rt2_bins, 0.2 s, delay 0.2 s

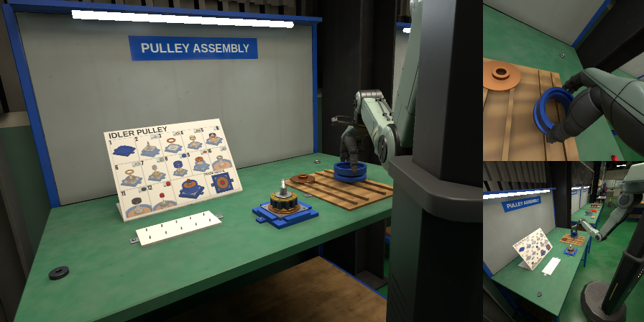R 701 39 67, 1 0 -100, 100 7 1, 107, tips 19 -5 149, 31 121 150, 8 121 150, -13 51 69. Base. Camera -370 215 352, 95 20 -23, 19 -98 -7

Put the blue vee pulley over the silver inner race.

0 128 128 130 128 128 128 51 128 128 128 128 128 128 128 128 128 128 128 128 128 128 128
